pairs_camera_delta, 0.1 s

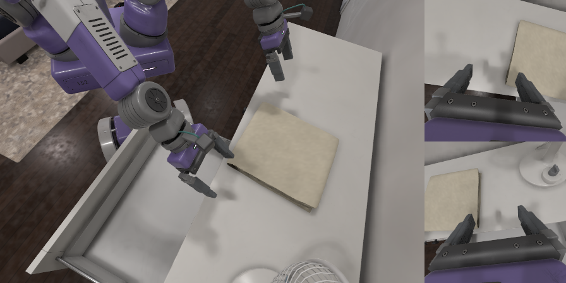R 15 73 480, 60 60 53, -42 80 -43, 94. L 226 -239 651, 47 60 65, -42 80 -43, 94. Camera 1405, 6 -45 -89

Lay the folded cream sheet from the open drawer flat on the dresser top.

done
